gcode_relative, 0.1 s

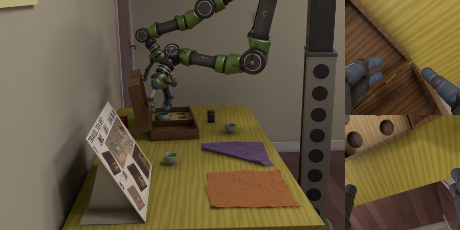R 663 -163 188, 0 0 -100, 100 0 0, 126, tips 0 -75 146, 12 74 147, -12 74 147. L 537 266 146, 5 7 -100, 49 87 8, 53, tips 0 35 145, 12 -35 147, -12 -35 147. Base. Camera 38 1962 619, 24 -93 -27, -97 -24 -3

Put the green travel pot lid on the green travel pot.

T2 G91 G1 X4.5 Y26.2 Z1.5 A0.5 B0.0 C-0.5 S53.3
